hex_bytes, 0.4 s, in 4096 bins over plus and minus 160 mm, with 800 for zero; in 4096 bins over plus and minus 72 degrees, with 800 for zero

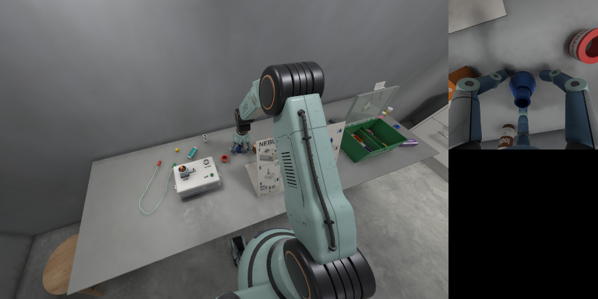R 89 713 499, 0 100 -1, -88 0 47, 63, tips 0 -39 147, 34 20 147, -34 19 146. Base. Camera 730, 0 82 57, 100 0 0

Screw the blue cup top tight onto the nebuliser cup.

7FF801805800800800B498008867FF78B7B98028757BC7FF800800800
